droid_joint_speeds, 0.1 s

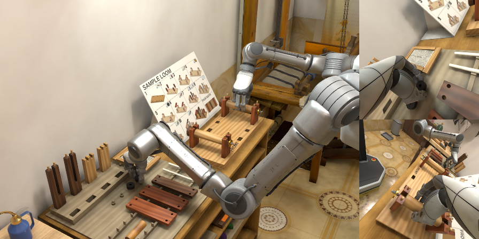R joints 58 21 -42 74 83 -89 -61, 662 -20 849, 3 -8 -100, -39 92 -9, 31, tips 14 25 134, 25 72 135, 6 72 135, -11 43 71. L joints 16 27 22 91 35 -81 -23, 598 549 776, 0 1 -100, -99 16 0, 25, tips 15 -30 135, 26 -71 135, 7 -70 136, -11 -44 71. Torso joints 708. Base. Camera -424 1069 1678, 71 -49 -51, -58 -82 -2

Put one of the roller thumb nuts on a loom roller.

[0.00, 0.00, 0.00, 0.00, 0.00, 0.00, 0.00, 0.73, 0.000, 0.000, 0.000, 0.000, -0.017, 0.001, 0.010, -0.023, 0.000, 0.000, 0.000, 0.000, 0.00, 0.00, 0.00, 0.00, 0.00, 0.00, 0.00, 0.78, 0.000, 0.000, 0.000, 0.001, 0.010, 0.001, 0.000, 0.000, 0.000, 0.000, 0.000, 0.000, 0.000, 0.000, 0.000, 0.00]
